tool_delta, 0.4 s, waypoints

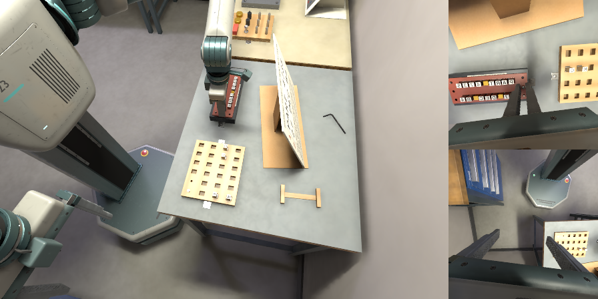R -293 466 30, 0 100 0, 37 0 93, 128. L -44 689 505, 0 100 0, -12 0 -99, 14. Base. Camera 1540, -5 89 45, 100 5 0

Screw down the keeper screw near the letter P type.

R500500500 L500500500500500377500 B500500500
